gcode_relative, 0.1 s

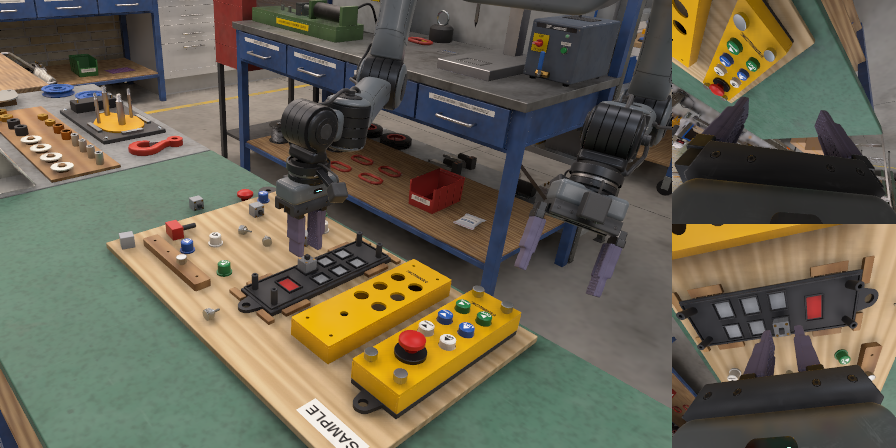R 497 -140 76, 1 0 -100, 98 -18 1, 30. L 430 251 147, 53 0 -85, -39 89 -24, 94. Base. Camera 1164 383 565, -73 -50 -47, -59 81 5

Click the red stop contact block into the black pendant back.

T1 G91 G1 X4.1 Y-20.2 Z6.5 A-0.2 B0.0 C6.2 S51.9
